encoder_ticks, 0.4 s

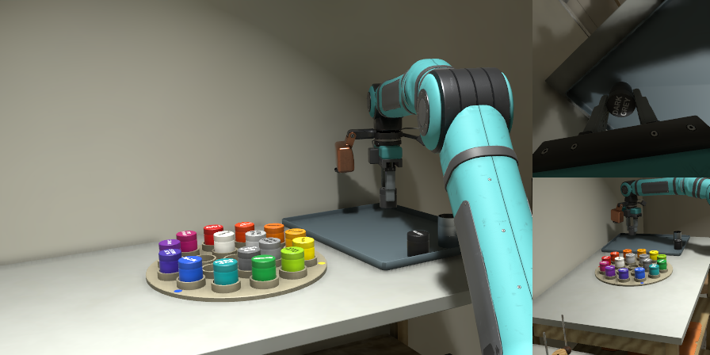R joints 23 35 60 0 84 -89, 918 -370 62, 0 0 -100, -91 41 0, 40. Camera -281 459 362, 91 -39 -17, -40 -92 -5
2314,2447,2736,2051,3004,1032,40

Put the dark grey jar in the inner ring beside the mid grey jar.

2269,2371,2807,2051,3011,1078,34
